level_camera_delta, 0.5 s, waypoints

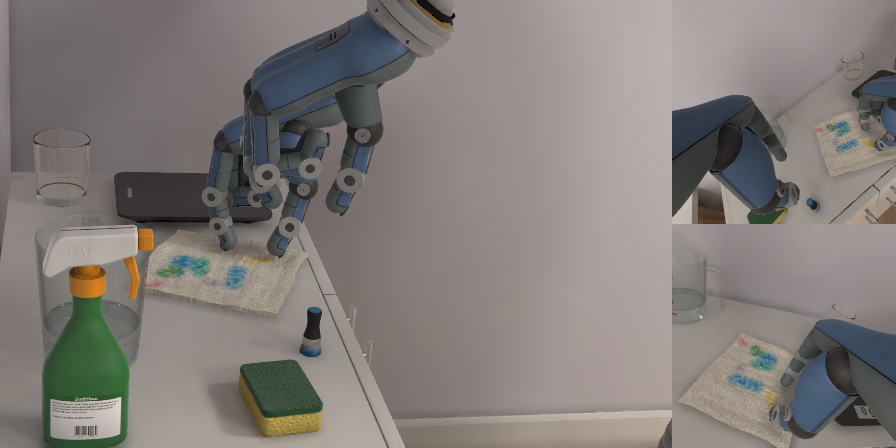R -48 618 1359, -2 98 -22, -99 2 15, 20, tips 27 42 197, 28 107 200, 11 70 111, -18 66 99. L 12 454 1127, 5 99 10, 100 -4 -1, 26, tips 27 -39 198, 27 -111 200, 11 -70 120, -18 -64 106. Camera 652, 4 40 92, 99 -10 0

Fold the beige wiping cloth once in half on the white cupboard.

R475469522497499499505t500497501i500504500m500500508r500499508 L397604598509515501499t500499499i501500500m500500500r500500500
